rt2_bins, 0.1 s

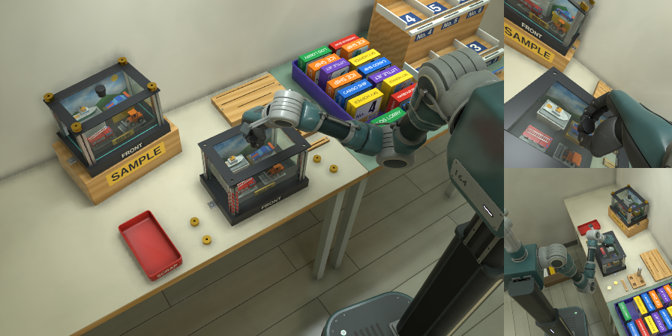R 337 -473 195, 1 0 -100, 23 -97 0, 16, tips 15 30 124, 24 62 125, 6 60 125, -10 41 58, -21 40 53. Base. Camera 639 327 1130, -22 -59 -78, -94 34 0

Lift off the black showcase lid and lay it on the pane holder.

0 128 128 133 128 128 128 253 128 128 128 128 128 128 128 128 128 128 128 128 128 128 128 128 128 128
